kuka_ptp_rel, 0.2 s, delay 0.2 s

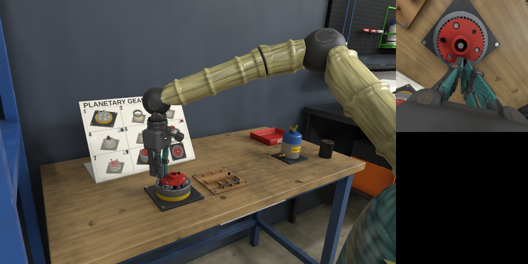R joints 129 15 49 90 -48 -68 26, 779 10 79, -1 0 -100, -43 90 0, 8. Torso joints 469. Base. Camera 66 376 473, 77 -56 -31, -58 -81 3

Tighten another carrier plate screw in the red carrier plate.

PTP_REL {A1 -2.14, A2 1.40, A3 4.05, A4 0.36, A5 -3.75, A6 -2.26, A7 -20.03}
GRIP(23.1)
